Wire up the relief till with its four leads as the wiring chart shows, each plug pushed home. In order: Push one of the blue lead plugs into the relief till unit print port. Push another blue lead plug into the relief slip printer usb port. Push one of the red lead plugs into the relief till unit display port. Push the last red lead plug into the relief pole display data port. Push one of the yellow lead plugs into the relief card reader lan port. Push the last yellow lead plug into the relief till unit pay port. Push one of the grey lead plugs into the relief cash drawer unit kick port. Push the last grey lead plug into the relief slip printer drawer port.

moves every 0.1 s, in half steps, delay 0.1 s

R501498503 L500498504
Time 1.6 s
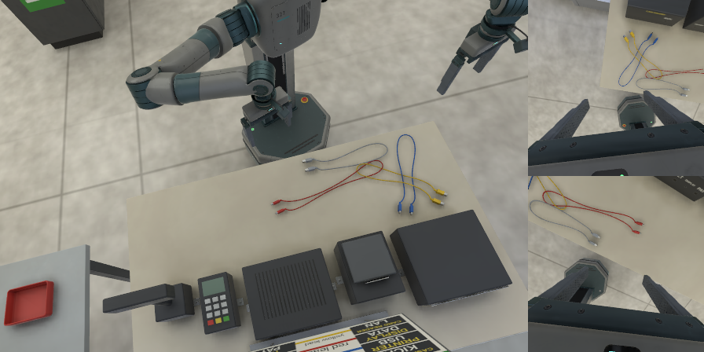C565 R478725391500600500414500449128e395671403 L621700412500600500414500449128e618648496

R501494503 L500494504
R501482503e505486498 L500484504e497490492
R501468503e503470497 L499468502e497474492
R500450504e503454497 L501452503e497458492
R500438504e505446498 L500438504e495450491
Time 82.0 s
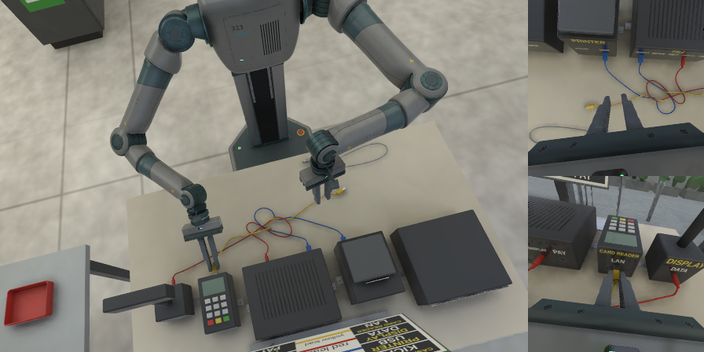C565 R424778289518557420402500478014e348735399 L519752341504598480409496458026e589688398

R506498482 L502498502
hold
hold
hold
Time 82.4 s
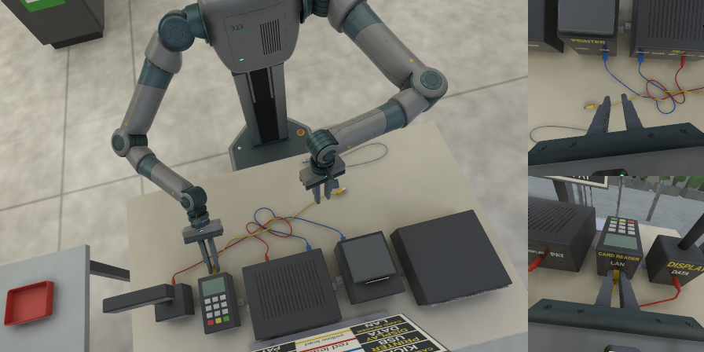C565 R425778287518558420402500478014e349735397 L519751341504598480409496458026e589688398

R503498488
R505498484
R506498482
R506498480
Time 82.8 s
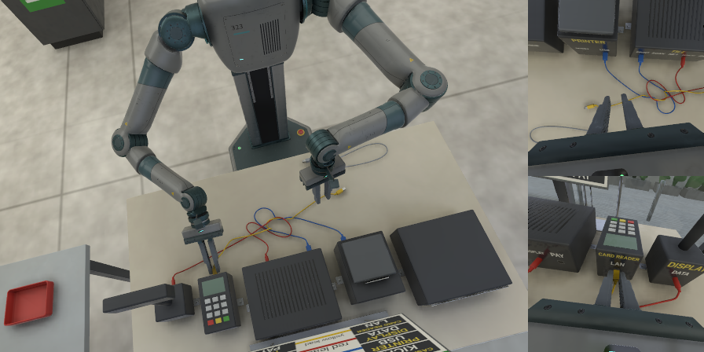C565 R425778287518558420402500478014e349735397 L519751341504598480409496458026e589688398

hold
hold
hold
hold
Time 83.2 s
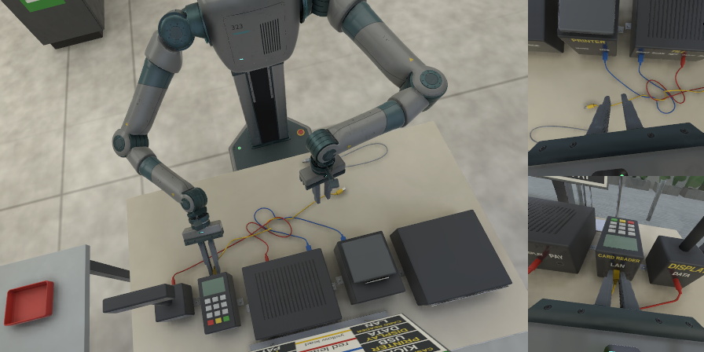C565 R425778286518558421402500478014e350735396 L519751341504598480409496458026e589688398

R503496492 L506504505502512500500
R502496496 L511508511502524498500
R500496500 L518516520506544497500
R502496502498500500516 L524520528509560495500
L529524535510576495500
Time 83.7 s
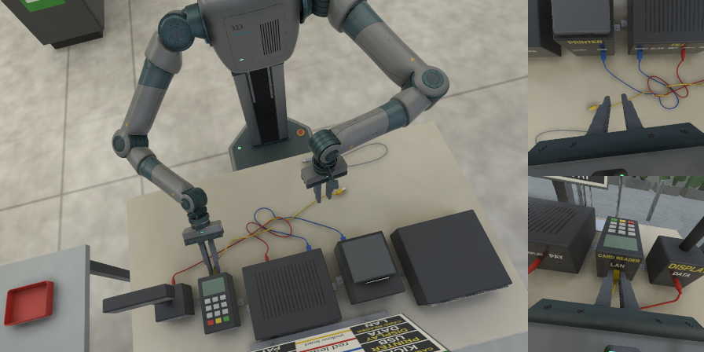C565 R425778286518558420402500478014e350735397 L520753342503598481405497469026e591689400

R502496504 L533526539511584495500
R499490514 L534526541511586495500
R496482524 L534526541511584493500e530494525
R493470537 L534528541511584493500e524492520
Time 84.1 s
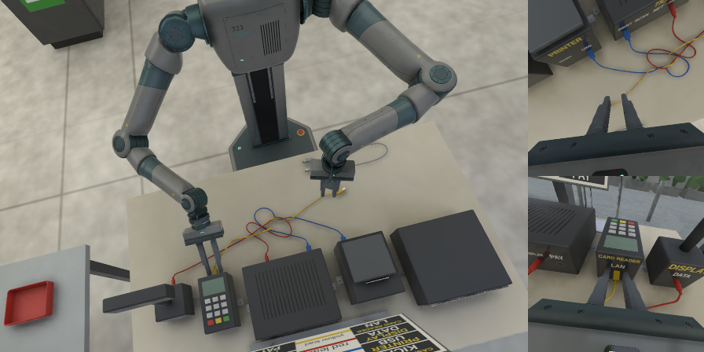C565 R425777286518557420402500478030e349735397 L525757348499599487401501515026e597689405

R489454551 L535528539511586493500
R488434565500498498500 L536530541511588493500
R495418574502496496506 L537530539511588493500
R523420582507488487500e453454512 L531536535509574495500
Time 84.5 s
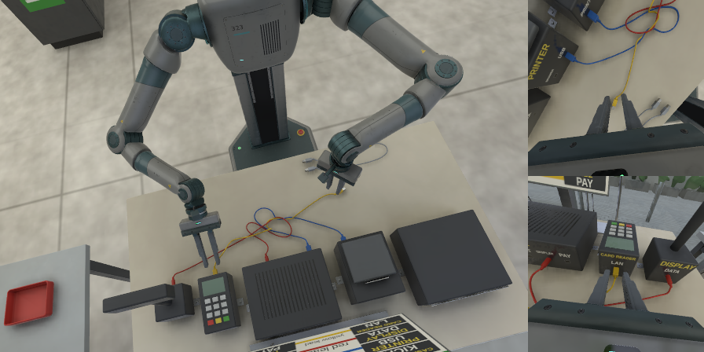C565 R423771294518557420402500478030e344733400 L531763355498600494421502561026e601688408

R556436587512480477500e461458507 L524542528508558497500
R592454593519468464500 L515544517504536496500
R618466599524460456500 L509538509502518498500
R631470602529456448500 L504522504
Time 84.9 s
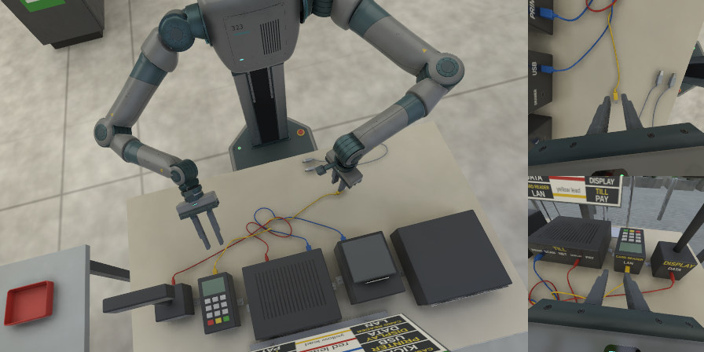C565 R430760308532559426406512469036e336726402 L535770360499600500449500586026e603690411

R637470607529454446500 L502510504500502500500
R635468605529454446500
R628468600527456450500
R603472582522464458500
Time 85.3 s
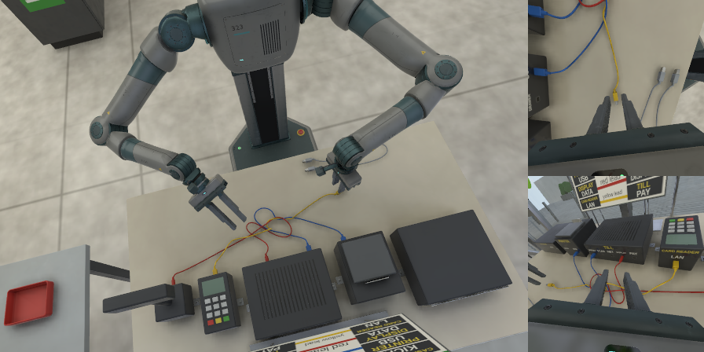C565 R453755325565555448424544452036e335723403 L536773360500600500452500588026e603691411

R575478561517474469500
R543486534510484481500
hold
hold
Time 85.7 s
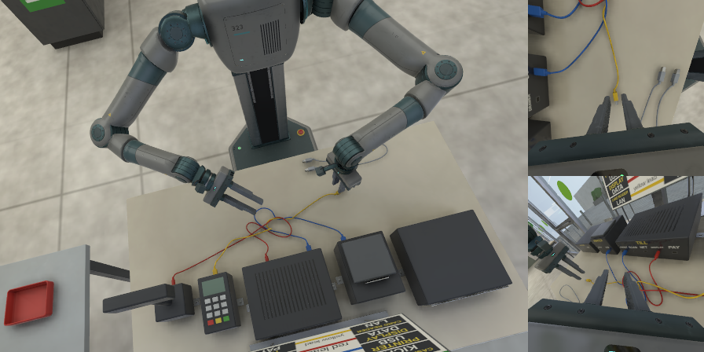C565 R467752336583545466444563446036e336723400 L536773360500600500452500588026e603691411

R502496504
hold
hold
L513512507
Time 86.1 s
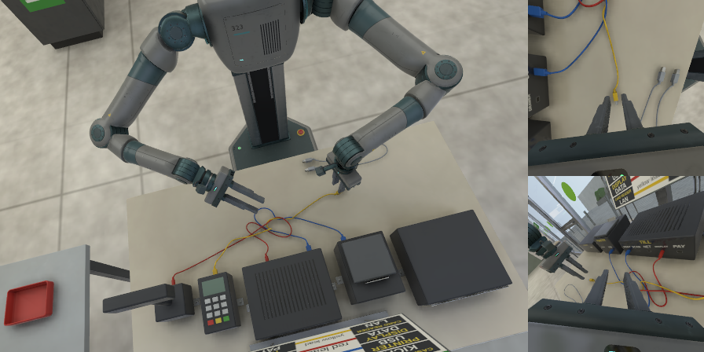C565 R467751337584544468446564446036e336723400 L536773360500600500452500588026e603691411

L527526512
L542544520
L550554523
L540554520
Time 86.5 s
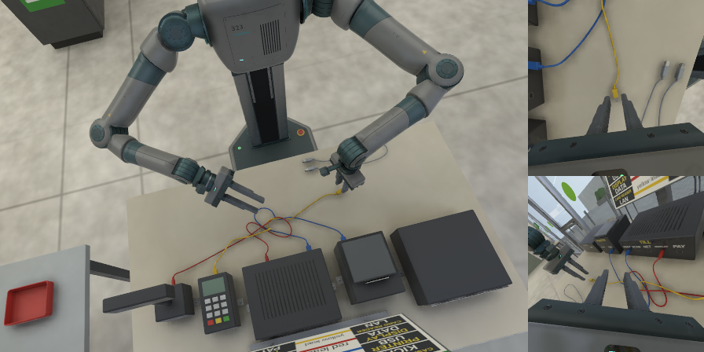C565 R467751337584544468446564446036e336723400 L540778362500600500452500588026e605693414

L525548514
L509536507
L504528504
L502516500
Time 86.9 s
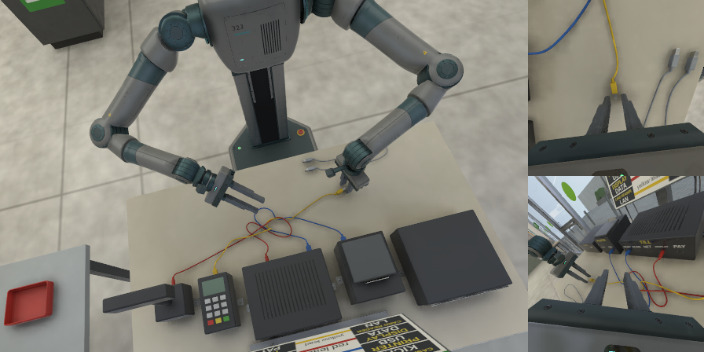C565 R467751337584544468446564446036e336723400 L545786364500600500452500588026e607697418

hold
hold
hold
L500498504500500500474
hold
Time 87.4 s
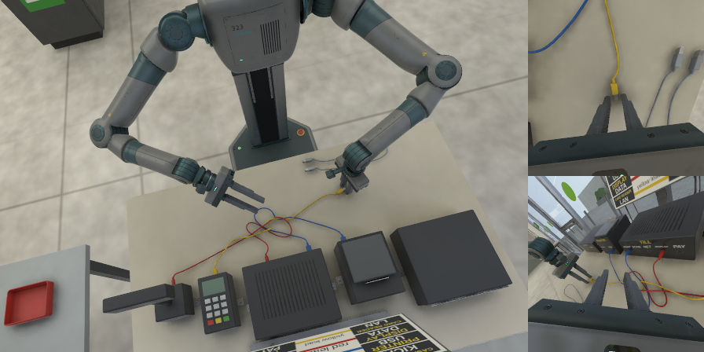C565 R467751337584544468446564446036e336723400 L545787363500600500452500588026e607698418

hold
L500498502
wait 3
L500484502e499488494
L498468500e503478494
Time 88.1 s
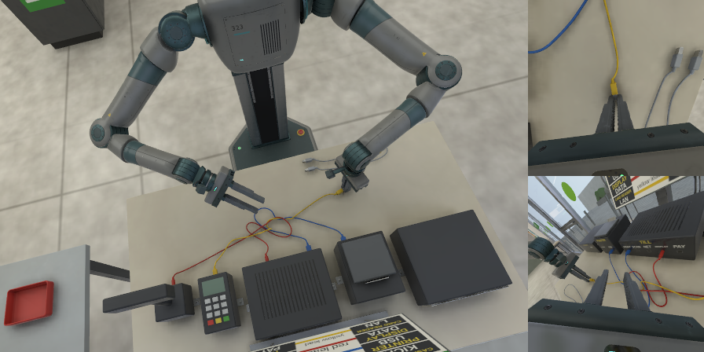C565 R467751337584544468446564446036e336723400 L545787364500600500452500588007e607698418

L492442495496506502500
L483424488490514501500
L460426474476530504500
L439440460463546505500
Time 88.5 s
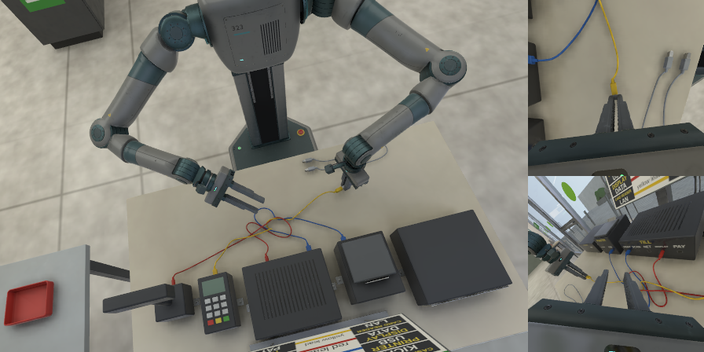C565 R467751337584544468446564446036e336723400 L543778362499600496456503590007e608694418

L416454446451562508500
R502498504500500500495 L401460435445572509500
R511498509 L393462434441576509500e494510495
R527500516 L393462436441576509500e494514497
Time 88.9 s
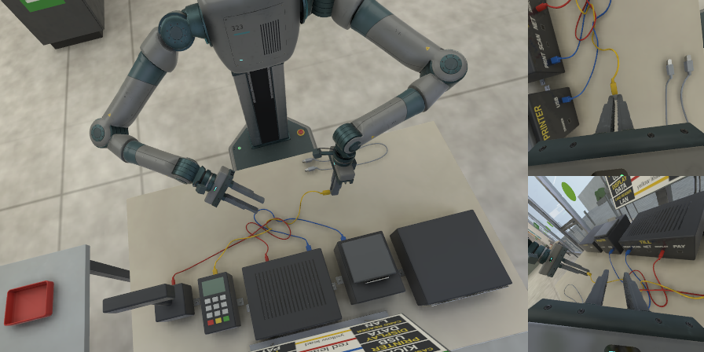C565 R467751337584544468446564446031e336723400 L529770353490595471490528596007e608692417

R548502528 L395462440441574511500e494516499
R567504536 L395462444443574511500
R576510531 L394462446443574511500
R577514519 L396462448443572509500
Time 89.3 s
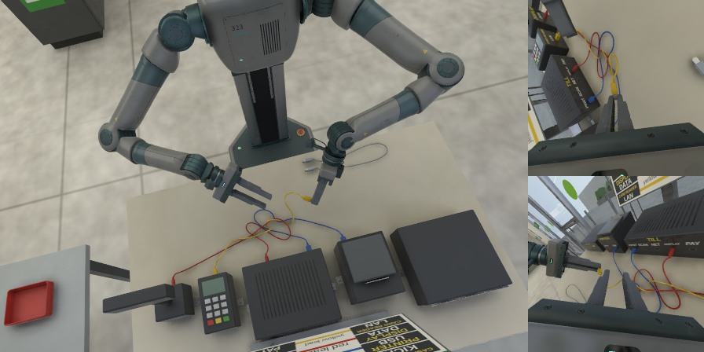C565 R476752341584544468446564446031e341728399 L511764342468581451526558577007e607694416

R568520502 L415468458453560508500
R557522493 L438476470465542507500
R547522488 L467486485480524504500
R539518489 L484492497
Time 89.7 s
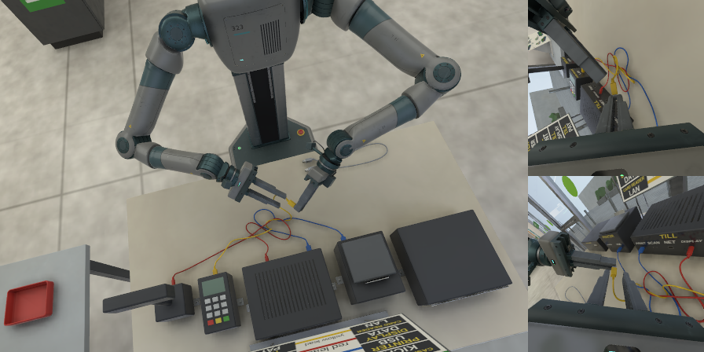C565 R487756342584544468446564446031e352737397 L498759335447566446545575548007e604696414

R529512493
R521508494
hold
R504500500500500500469
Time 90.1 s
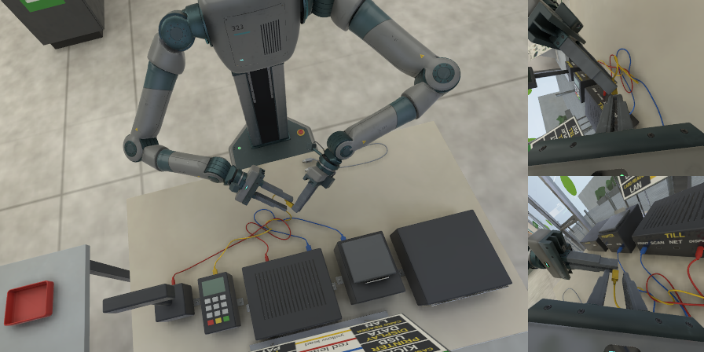C565 R492758340584544468446564446031e358741395 L496759335446564446546577545007e604696414

hold
R500498502
Re501494494
hold
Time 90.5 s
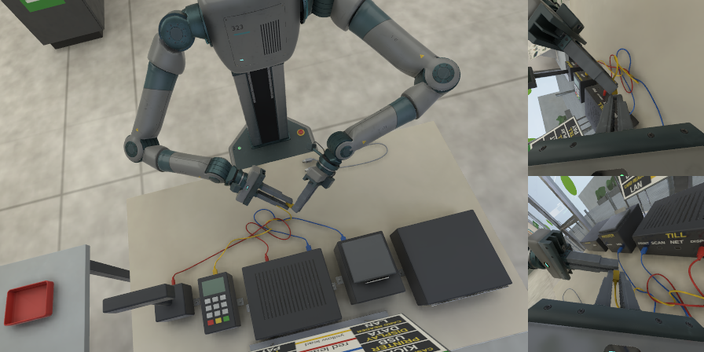C565 R492758340584544468446564446014e358741395 L496759334446564446546577545007e604696414

hold
hold
L500498502500500500519
hold
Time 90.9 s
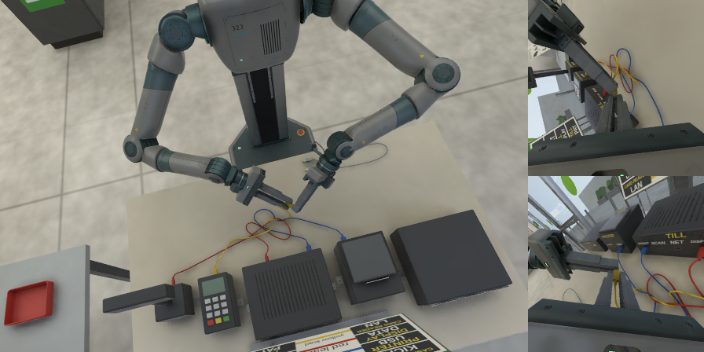C565 R492758340584544468446564446014e358740395 L496759334446564446546577545007e604696414

hold
hold
L502498504
L505492507
R498500502498502502500 L513486511
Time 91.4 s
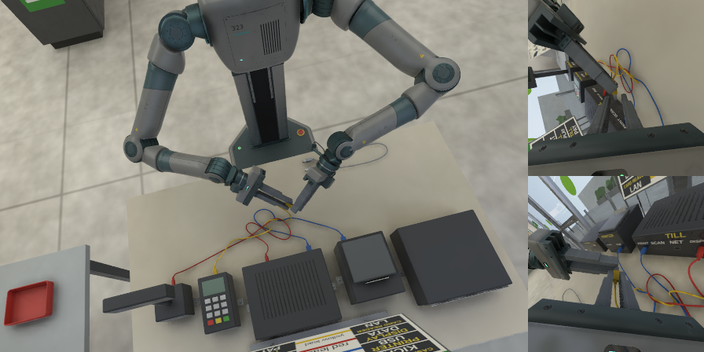C565 R492758340584544468446564446014e358740395 L496759334446564446546577545026e604696414

R483502490495506508500 L526476520502500496500
R460506476491514515500 L543470530507500491500
R422514451483524529500 L570472544516498475500
R388520430478536540500 L591480558526496458500
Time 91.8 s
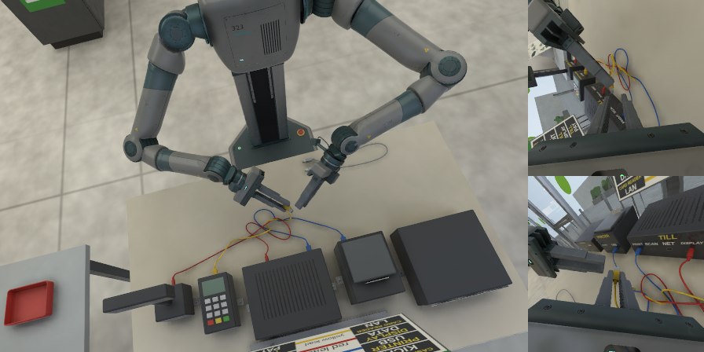C565 R488759337580547463440559447014e358741395 L502755338448567447548574547026e607692416

R361524413473544550500 L608486568535494443500
R348522406469548555500e489498507 L616492573542492435500
R342522403469550557500e496500502 L618492573544492434500
R348520406469550555500e506504499 L612492568544494436500
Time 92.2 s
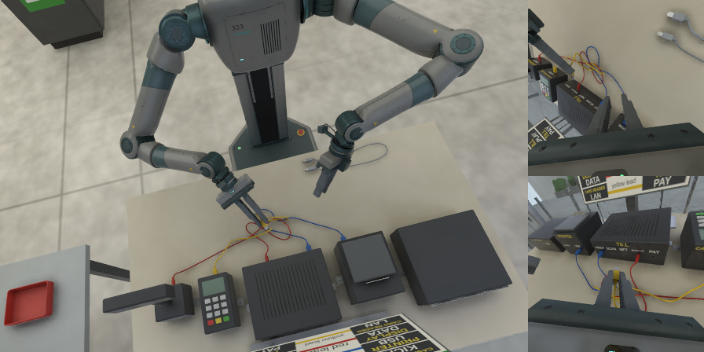C565 R466764323553558438415531457014e354740398 L519753348474588461564546561026e609674415

R375526415474542546500 L591490556535494447500
R408530425481532534500 L565490542526496460500
R447530443488520521500 L538494525
R477526462493510511500 L517496514507498489500
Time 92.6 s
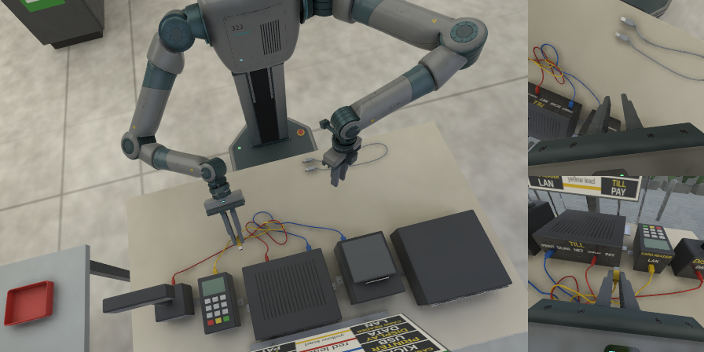C565 R446769308522558422403503475014e355741398 L534752357501598478571515569026e605661411

R494516479
L502500504502500498500
hold
L500498502
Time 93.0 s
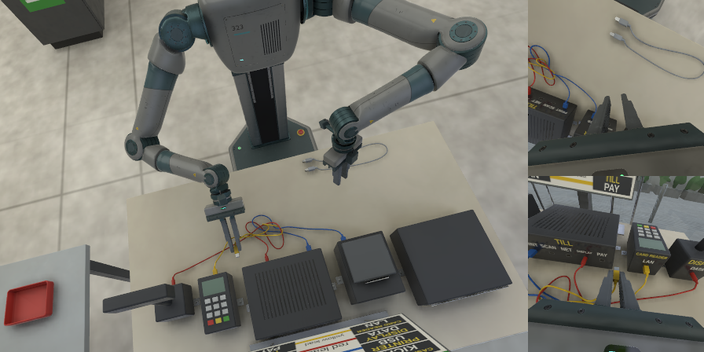C565 R444771304518557420403500478014e357743398 L535752358504598480571511569026e604659410

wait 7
L498500502
hold
hold
hold
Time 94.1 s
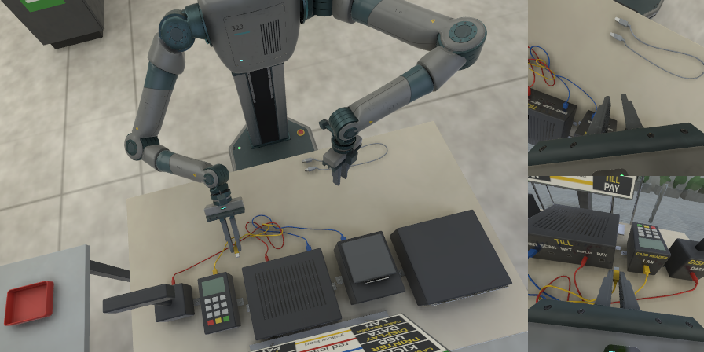C565 R444772304518557420403500478014e357743398 L535752358504598480571511569026e603659410

R510502499
R525508494
R541516490
R551522487
R556522485
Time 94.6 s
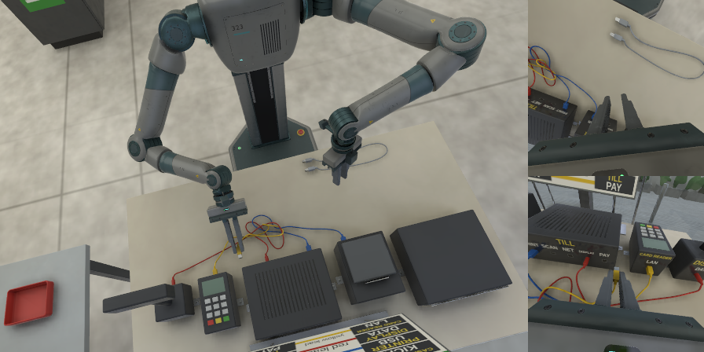C565 R447773303518557420403500478014e361744397 L535752358504598480571511569026e603659410

R552520485e554514479
R537514485
R523508488
R511502491
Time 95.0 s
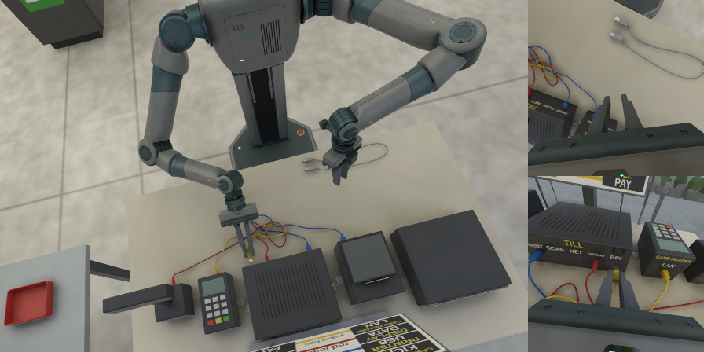C565 R456777300518557420402499478014e369747394 L535752358504598480571511569026e603659410

hold
hold
hold
R500498498
R498500496
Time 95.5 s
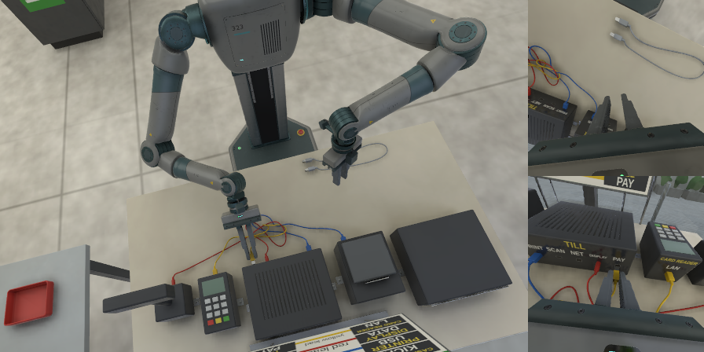C565 R457778299518557420403500478014e371747393 L535752358504598480571511569026e603659410

R499500492
R499500490
R501498486
R504498482
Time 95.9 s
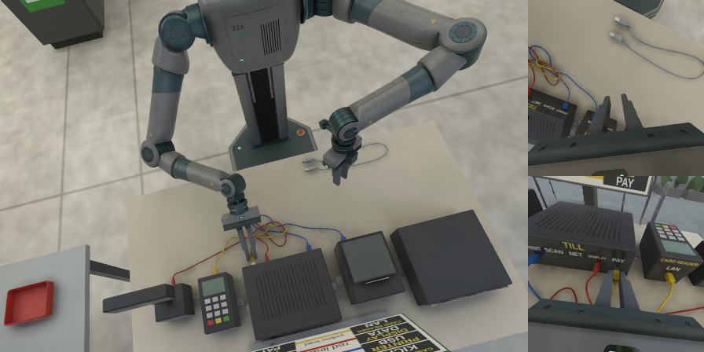C565 R457778297518557420403500478014e371747393 L535752358504598480571511569026e603659410

R504498482
R503498484
R503498486500500500500
hold
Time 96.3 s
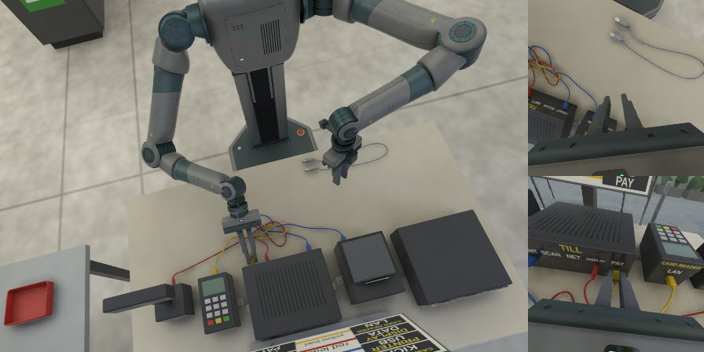C565 R458778295518557420403500478014e372747392 L535752358504598480571511569026e603659410

hold
hold
R503498488
R503498484
R504498482
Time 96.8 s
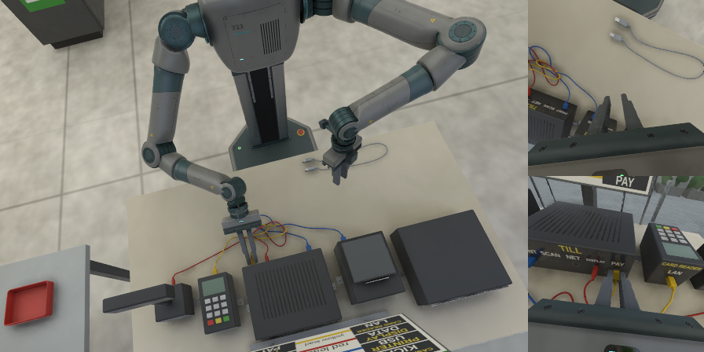C565 R458778295518558420403500478014e373747391 L535752358504598480571511569026e603659410

R504498480
hold
hold
hold
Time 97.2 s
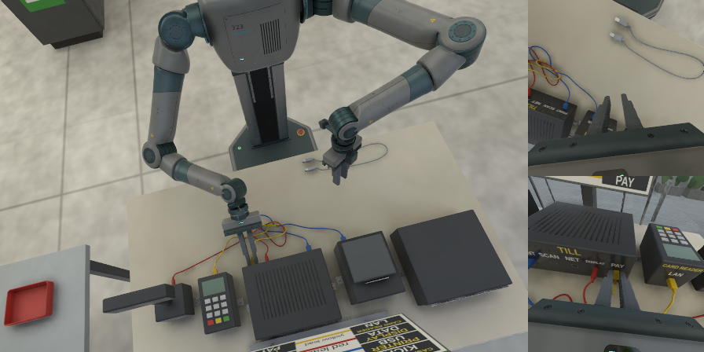C565 R458778293518558421403500478014e374746391 L535752358504598480571511569026e603659410

hold
R501498492 L508502499496490504510
R500496496 L520504498491478507500e516506518
R500496500 L537508495485460513500
R500496502498500500516 L551512495480444518500
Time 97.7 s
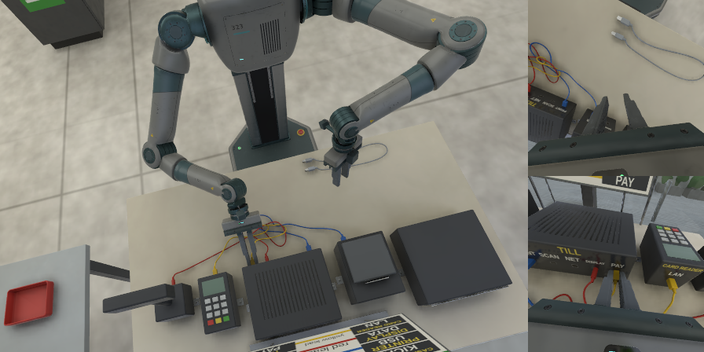C565 R458778293518558421403500478014e374746391 L536752358504598479568513572036e605660411

L563514496476430524500
R500496504 L569514494472422526500
R499490512 L570516498471420530500
R496484522 L566514498473420534500
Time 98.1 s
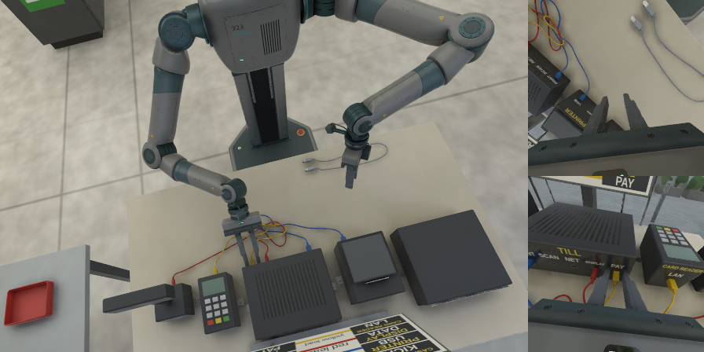C565 R458778293518558420403500478030e373746391 L546755356502594467535530589036e614666421

R491468537 L562514502476424538500
R487454551 L556512505478428542500e545548584
R488436563e472488501 L553512509480430546500e542542588
R492426570502498502496 L551510511480428548500
